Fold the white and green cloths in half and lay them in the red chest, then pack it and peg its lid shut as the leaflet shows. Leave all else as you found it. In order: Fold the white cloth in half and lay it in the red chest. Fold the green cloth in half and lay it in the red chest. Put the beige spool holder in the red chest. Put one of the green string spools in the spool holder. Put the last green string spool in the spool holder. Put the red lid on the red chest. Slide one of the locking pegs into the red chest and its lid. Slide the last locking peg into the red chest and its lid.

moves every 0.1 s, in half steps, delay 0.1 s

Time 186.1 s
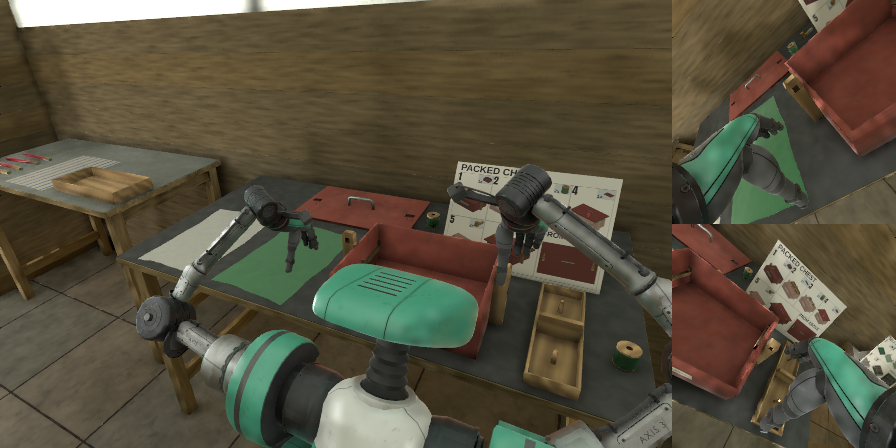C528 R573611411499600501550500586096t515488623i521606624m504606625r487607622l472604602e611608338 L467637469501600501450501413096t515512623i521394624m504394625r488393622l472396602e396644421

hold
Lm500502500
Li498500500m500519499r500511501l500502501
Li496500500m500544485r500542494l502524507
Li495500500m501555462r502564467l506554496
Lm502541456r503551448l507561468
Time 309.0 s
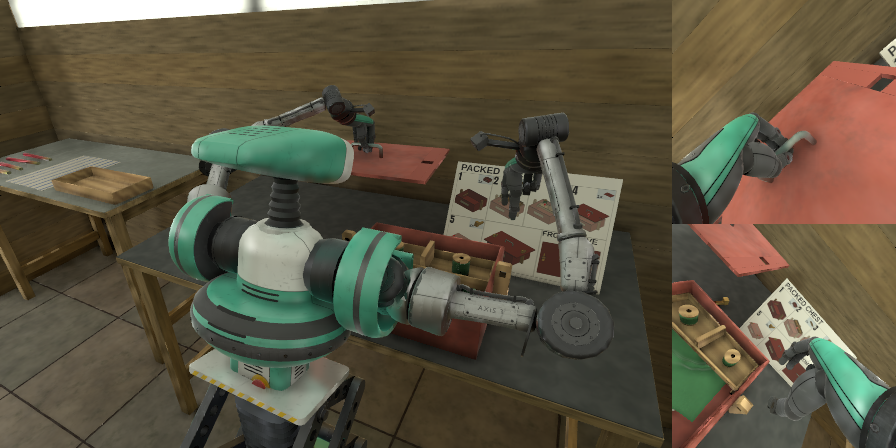C528 R586599446500600500526500597052t515513624i524580625m506581625r490541566l479539559e577607362 L516595555511599513440517422000t516454623i521446625m505452622r488453621l472447609e416580518

L507460398498504501500r500502499e504472485
L506466396l502503499e505470484
L506472396498502501500r500501499e508472484
L506484394500504500500e512476486
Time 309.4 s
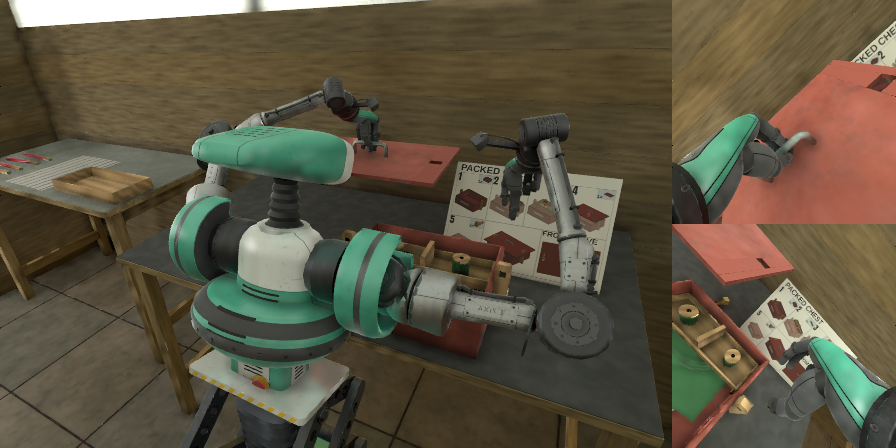C528 R586599446500600500526500597052t515513624i524580625m506581625r490541566l479539559e577607362 L518588533511599512438516423000t516455623i521446625m505452622r488453621l472447609e417574515

L506498394e510480487
L506522401497502500500r501502499e513486490
L506544411497504500500e514494495
L503562433498504501500e510506503
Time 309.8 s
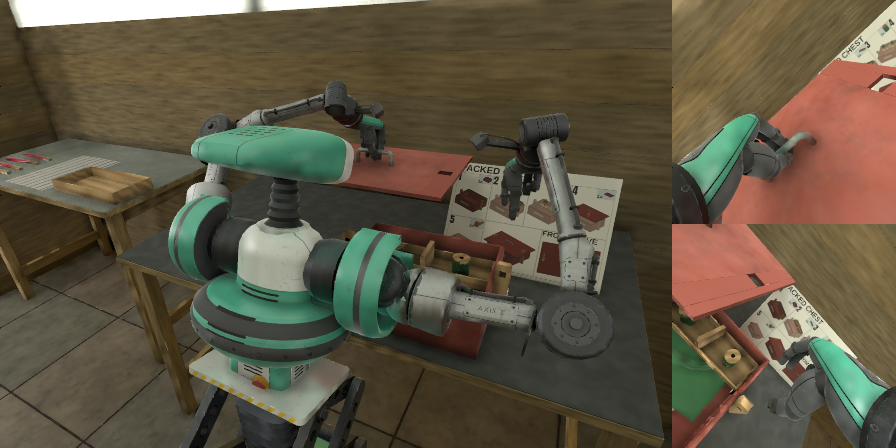C528 R586599446500600500526500597052t515513624i524580625m506581625r490541566l479539559e577607362 L519589511512599512437516424000t516455623i521446625m505452622r488453621l472447609e419569512

L501572457e509514508
L501564477498502501500e503516510
L499546488e502514509
L498524494e499508506
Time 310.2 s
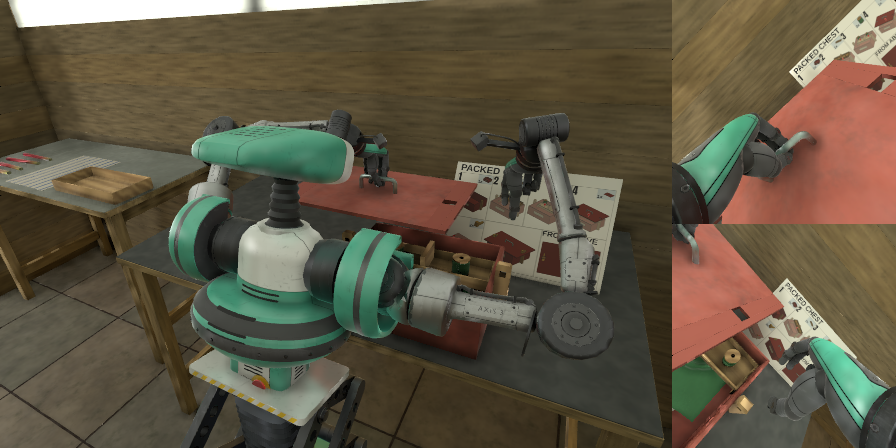C528 R586599446500600500526500597052t515513624i524580625m506581625r490541566l479539559e577607362 L520604501511599511435516426000t516455623i521446625m505452622r488453621l472447609e421572513

L499510498e500504503
Lr500501499e498502501
L499496498t500466480
hold
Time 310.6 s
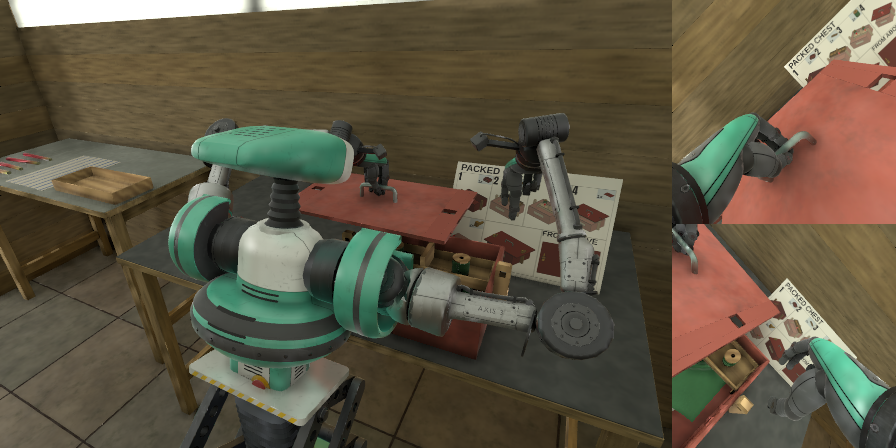C528 R586599446500600500526500597052t515513624i524580625m506581625r490541566l479539559e577608362 L520609501511599510435515426000t516455623i521447625m505452622r488453621l472447609e421573514

Lr500501500
Li497525486
B498497500
Lr500502499 B495491500
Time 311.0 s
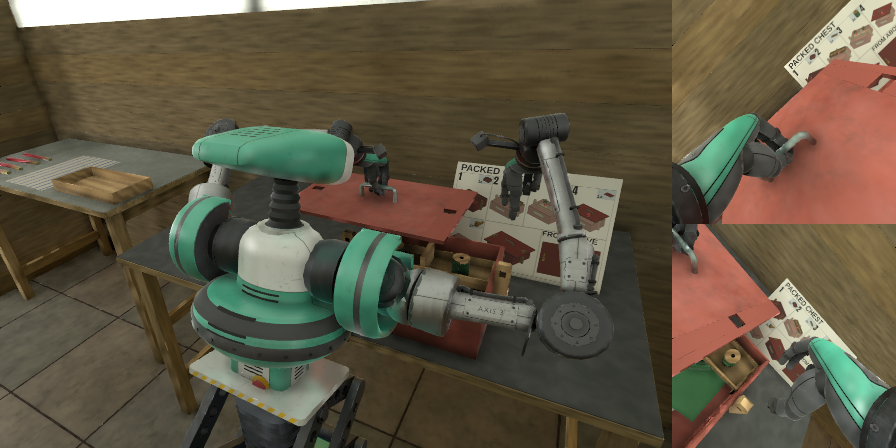C528 R586599446500600500526500597052t515513624i524580625m506581625r490541566l479539559e577608362 L520608501511599511435515426000t516455623i521447625m505452622r488453621l472447609e421573514

Li497524487 B490482501
B485474501
B481468502
B478463502
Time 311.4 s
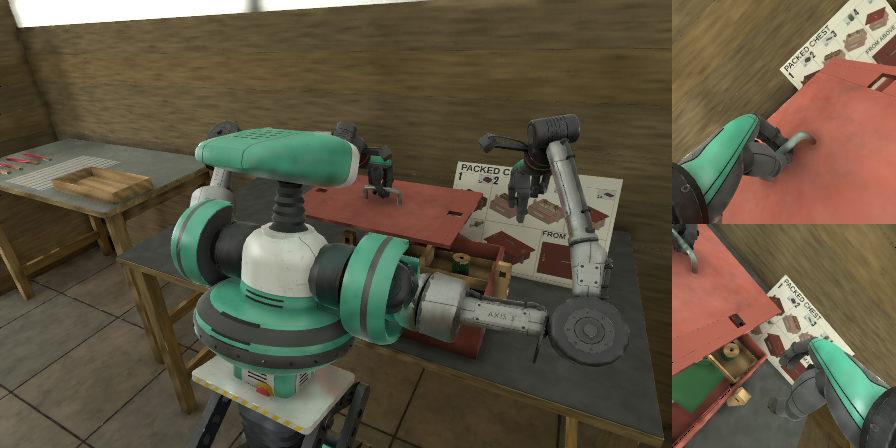C528 R590599441500600500525500597052t515513624i524580625m506581625r490541566l479539559e581608356 L523609495511599510435515425000t516455623i522447625m505452622r487453621l472447609e425573508

B477460502
Ll502504499 B476459502
B477460502
Lt499466480 B478462502
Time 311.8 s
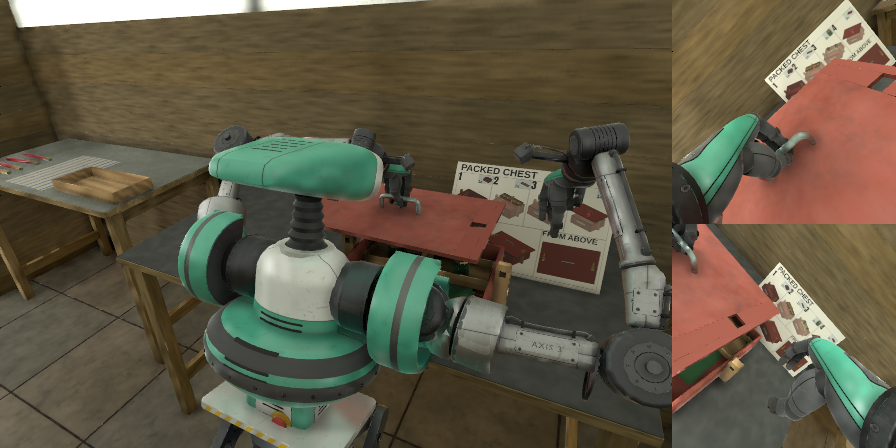C528 R600599424500600500525500597052t515513624i524580625m506581625r490541566l479539559e591608340 L533608478511599511435515425000t516455623i522447625m505452622r487453621l472447609e434573491

B481467501
Ll503504498 B484473501
B488480501
B493488501
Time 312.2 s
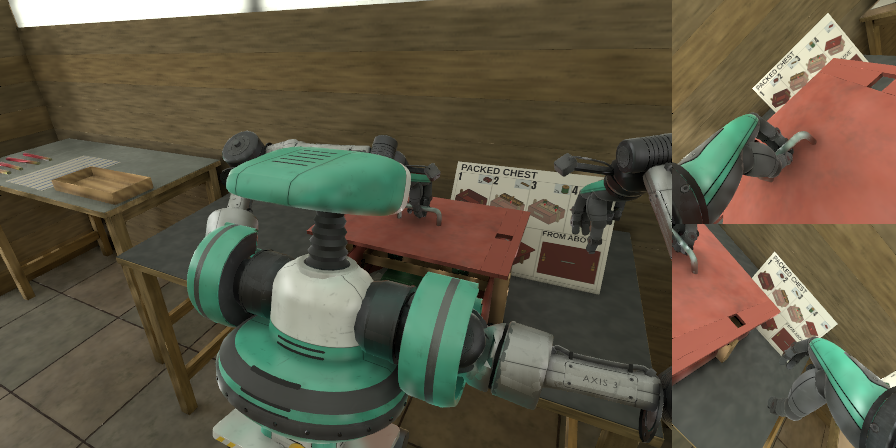C528 R608599410499600500524500597052t515513624i524580625m506581625r490541566l479539559e600608326 L541608463511599511436515425000t516455623i522447625m505452622r487453621l472447610e442573476

Ll502504499
Ll502503499
hold
Ll502504498
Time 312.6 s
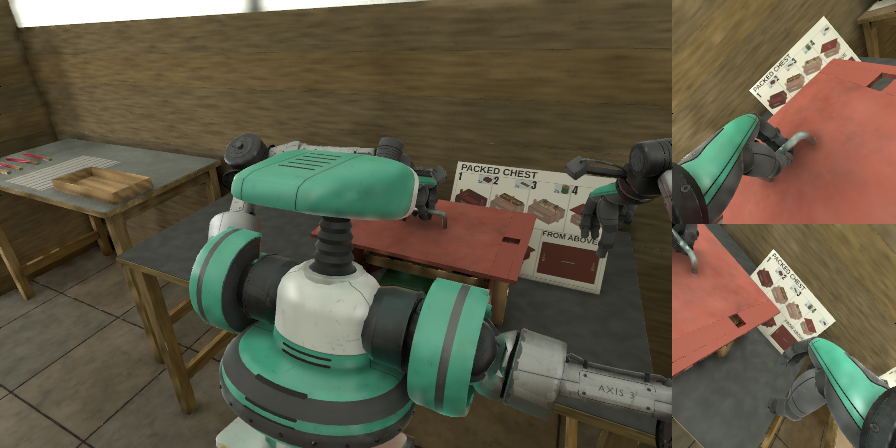C528 R610599407500600500524500597052t515513624i524580625m506581625r490541566l479539559e602608323 L543608461511599511436515425000t516455623i522447625m505452622r487453621l472447610e443573473

Lr501501500
hold
hold
hold
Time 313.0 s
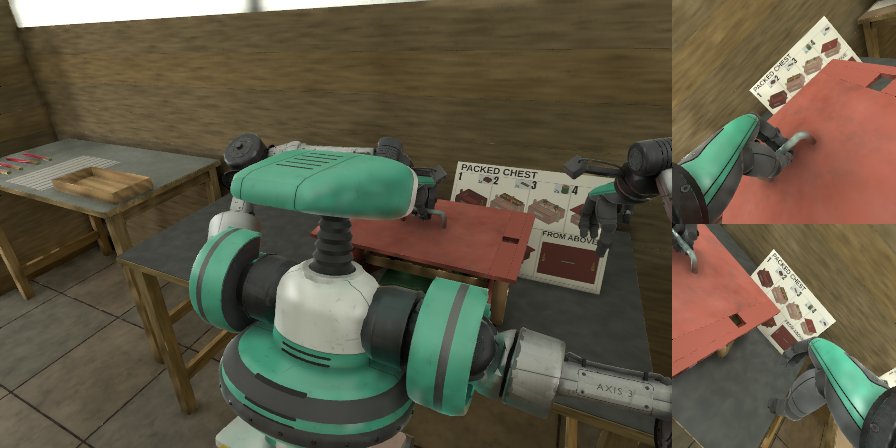C528 R610599407500600500524500597052t515513624i524580625m506581625r490541566l479539559e602608323 L543608461511599511436515425000t516455623i522447625m505452622r488453621l472448609e443573473

L496518501
L494538502500502500500
L495540504t499467481
L495528504500502500500i497525487
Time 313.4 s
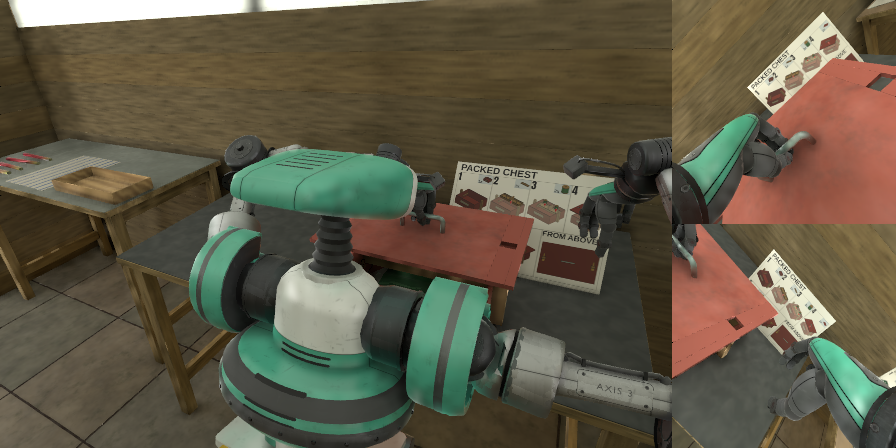C528 R610599408500600500524500597052t515513624i524580625m506581625r490541566l479539559e602608323 L542613462511599510435515425000t516455623i522447625m505452622r488453621l472448609e443575475

L497516500
L499506498
hold
hold
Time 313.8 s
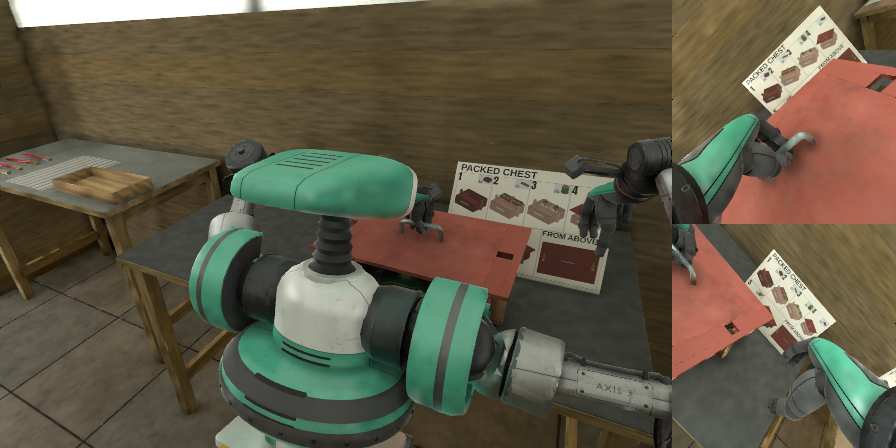C528 R610599408500600500524500597052t515513624i524580625m506581625r490541566l479539559e602608323 L542618462511599510435515426000t516455623i521447625m505452622r488453621l472448609e442578476

Ll503504499
hold
hold
L496502495498496501500
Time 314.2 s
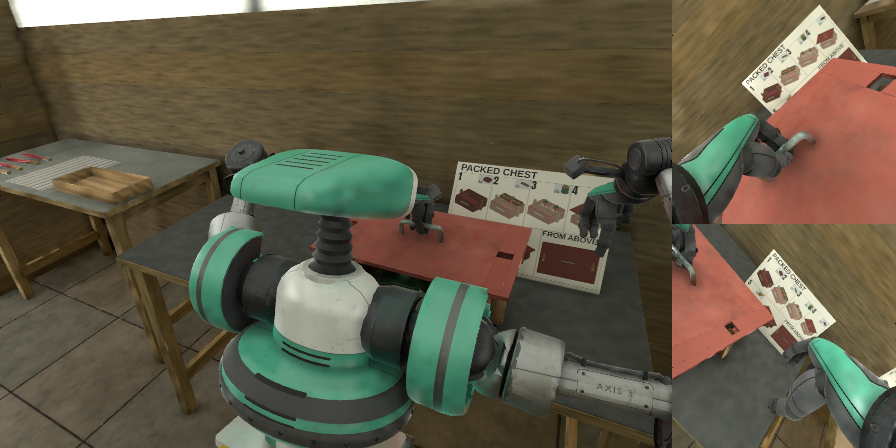C528 R610599408500600500524500597052t515513624i524580625m506581625r490541566l479539559e602608323 L542618462511599510435515426000t516455623i521447625m505452622r488453621l472448609e442578476

L497508492497492502500
L498514494
L499514498
L499516498i497525486e500500500
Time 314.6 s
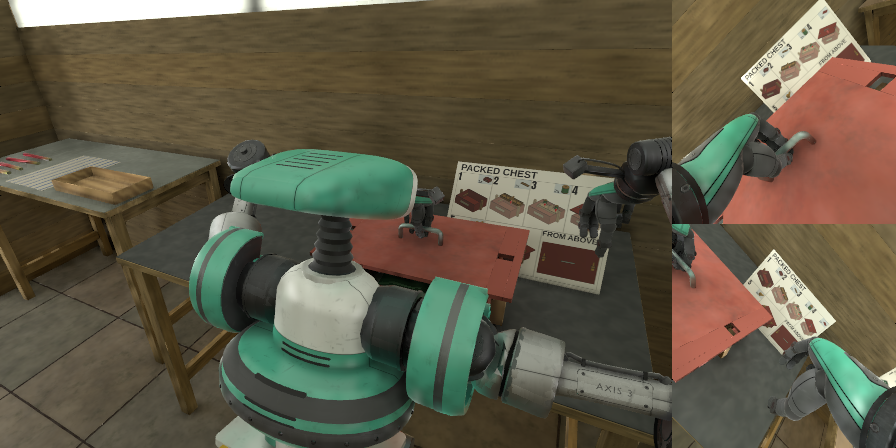C528 R610599408500600500524500597052t515513624i524580625m506581625r490541566l479539559e602608323 L541621461510599509437513423000t516455623i521447625m505452622r488453621l472448609e444578476

L499512498
L499504498
L499498498
Li497524487
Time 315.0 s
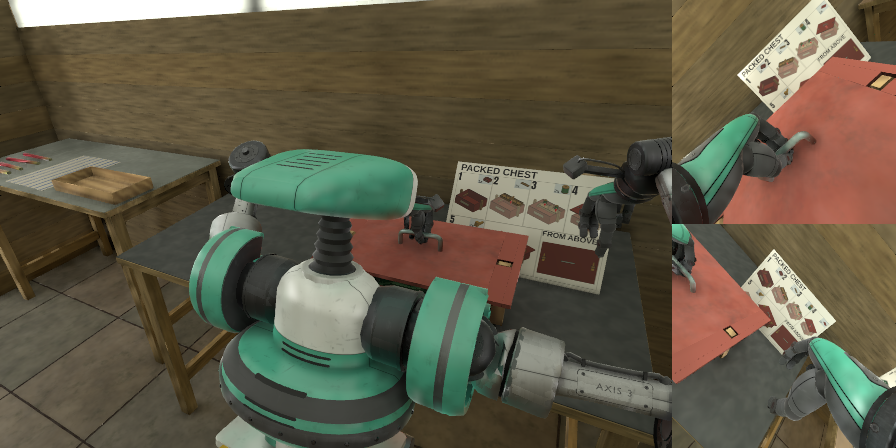C528 R610599408500600500524500597052t515513624i524580625m506581625r490541566l479539559e602608323 L541624461510599509437513423000t516455623i522447625m505452622r488453621l472448610e444579476

hold
L499496498
L499510498
L499522498
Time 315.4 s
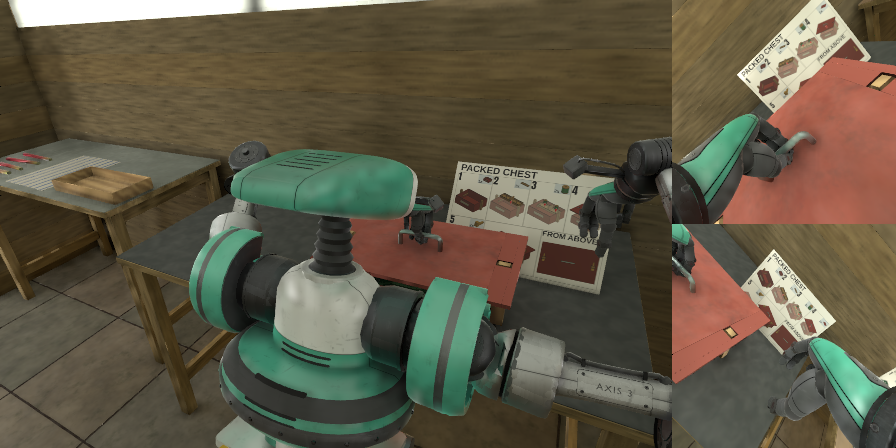C528 R610599408500600500524500597052t515513624i524580625m506581625r490541566l479539559e602608323 L541624461510599509437513423000t516455623i522447625m505452622r488453621l472448610e444579476

L499526498
L499522498
L498512497l502504498
hold
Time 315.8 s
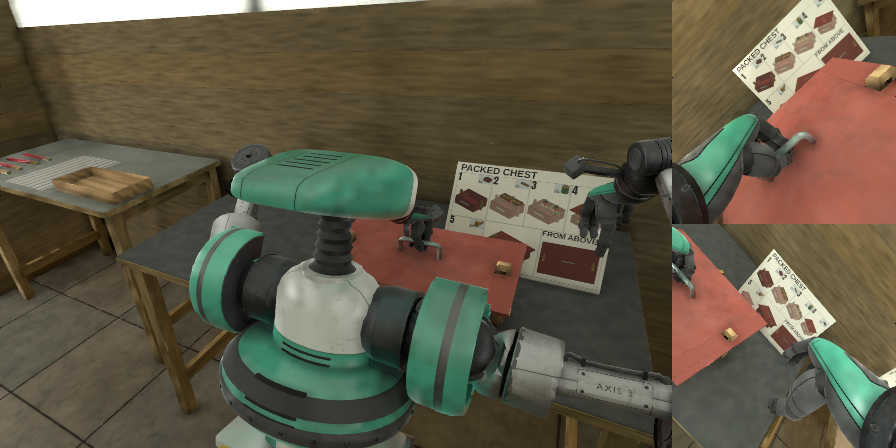C528 R610599408500600500524500597052t515513624i524580625m506581625r490541566l479539559e602608323 L541630461510599509437513423000t516455623i522447625m505452622r488453621l472448609e445581477

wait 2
L499500498t499482492i498513494m500502499l501502499
Lt501500500i500501500m500501500r500499500l500500501
L497500500t500501500i501499500m500499500l500499500
Lt500502500i501499500m500498500r500498500l500499500
Li500499500m500497500r500497500l500499499
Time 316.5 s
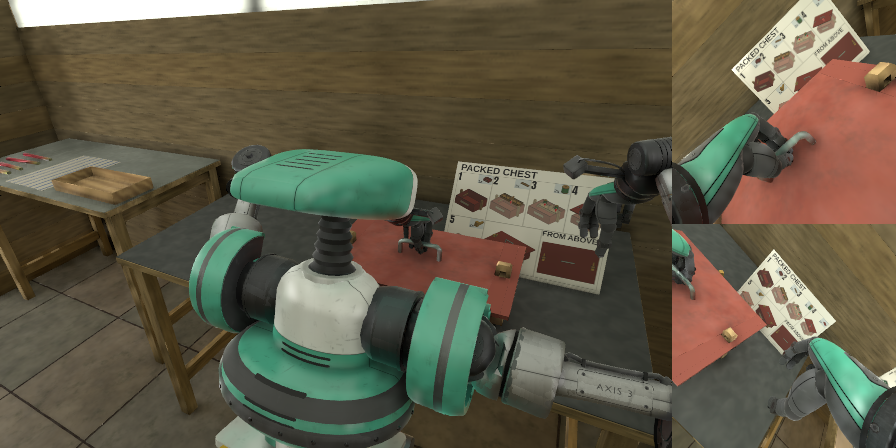C528 R610599407500600500524500597052t515513624i524580625m506581625r490541566l479539559e602608323 L541631461510599509437513423000t517457624i521445626m505452622r488452621l471447610e445581477

Lt499503499i500498499m500496500r500497500l499498500
Lt499510500i500492499m500490501r500489500l500489500
Lt499516501i500486500m500484503r500484501l501485500
Lt499514501i500489501m499486503r500488500l501487500
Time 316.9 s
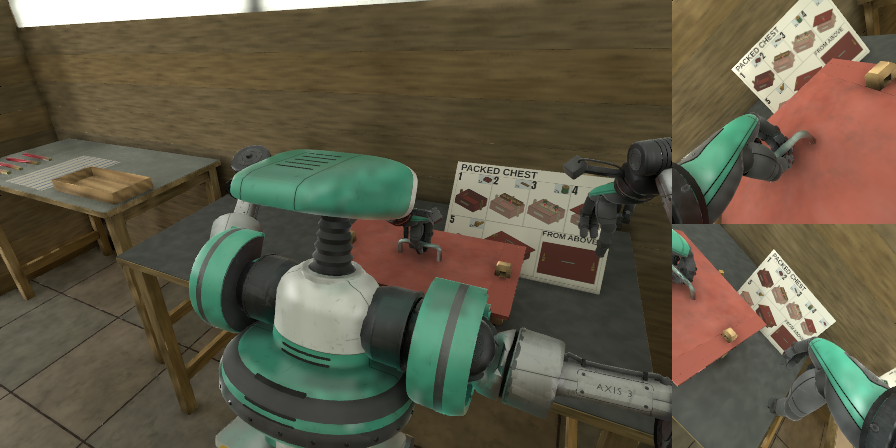C528 R610599407500600500524500597052t515513624i524580625m506581625r490541566l479539559e602608323 L541631461510599509437513423001t516460623i522442625m505447622r488448621l471443609e445581477

Li499495501m499491502r499490500l500492500
Ll500496500
hold
Lt500501500m500499500
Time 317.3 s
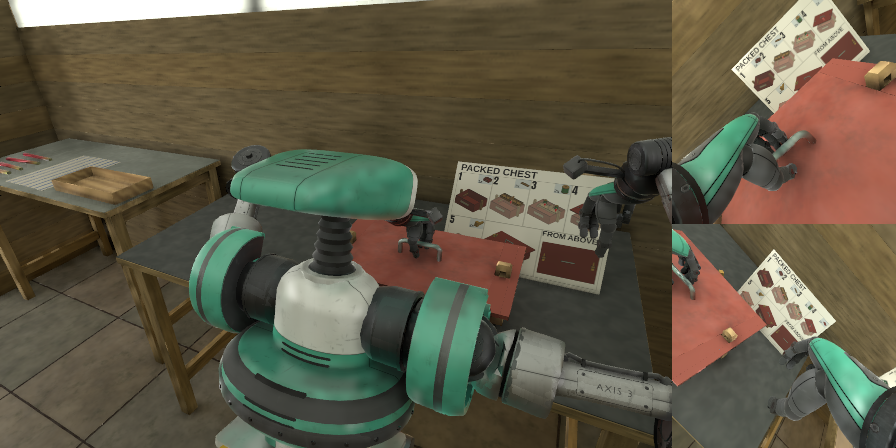C528 R610599407500600500524500597052t515513624i524580625m506581625r490541566l479539559e602608323 L541631461510599509437513423026t515474624i521432626m504433625r488433621l472430609e445581477

hold
L500486500
L500462500
L500438500e493472488
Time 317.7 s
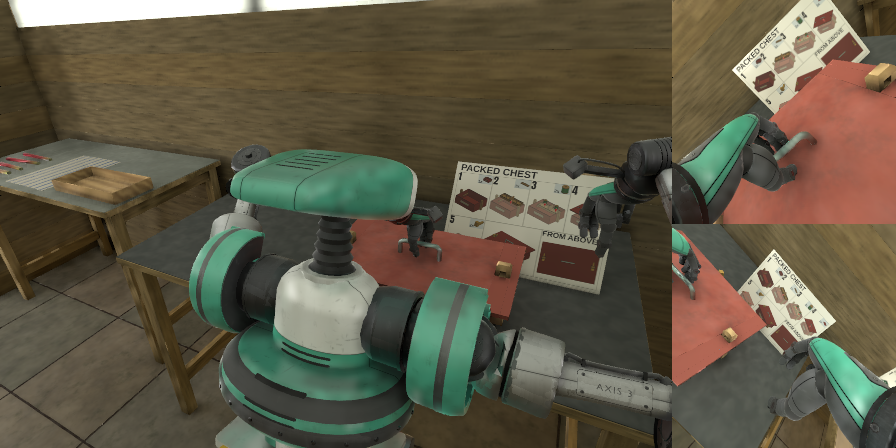C528 R610599408500600500524500597052t515513624i524580625m506581625r490541566l479539559e602608323 L541629461510599509437513423027t515474624i521432626m504432625r487432621l472429609e445581477

L500426500
L500432500
L500452500
L500470500
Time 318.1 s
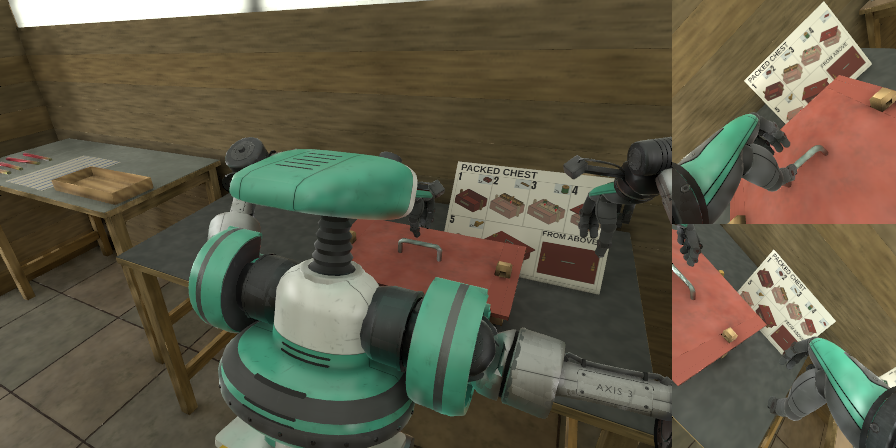C528 R610599407500600500524500597052t515513624i524580625m506581625r490541566l479539559e602608323 L541615461510599509437513423028t515474624i521432626m504432625r487432621l472429609e443576475

L500484500
hold
L500498500
hold
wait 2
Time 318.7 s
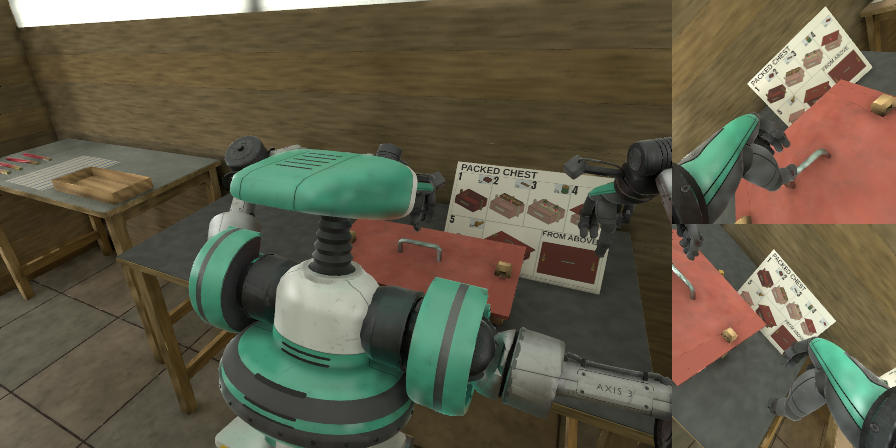C528 R610599407500600500524500597052t515513624i524580625m506581625r490541566l479539559e602608323 L541612461510599509437513423028t515474624i521432626m504432625r487432621l472429609e443575474

hold
L500500500
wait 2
Lt500501500i500498500
Lt499509502i499489502m500507496r500505498l501501500
Lt499522502i497476501m501521477r501520485l503514495
Lt500532500i495469499m501523461r502527467l507530479
Lt501529497i496474496m503513460r503522454l506530461
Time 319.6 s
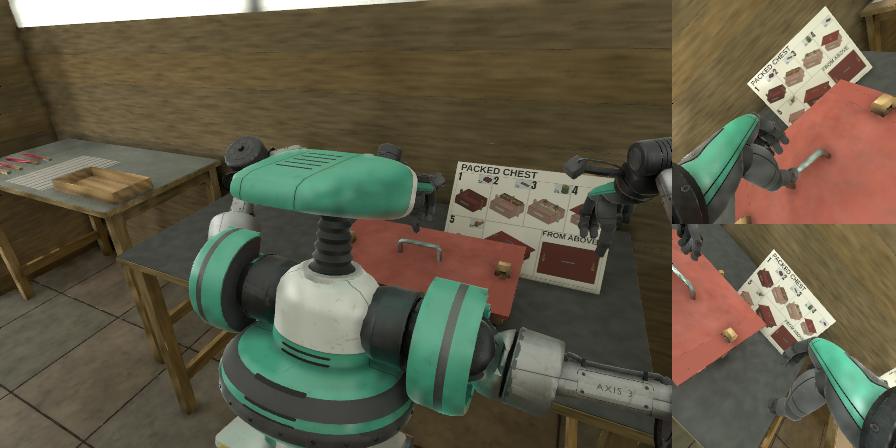C528 R610599407500600500524500597052t515513624i524580625m506581625r490541566l479539559e602608323 L541612461510599509437513423037t514483626i520420627m503442618r487440617l473433609e443575474

Lm502503475r502508461l504516461
Lm500502491r501501482
Lm500501494r500500496l500500490
Lr500500498l500500497
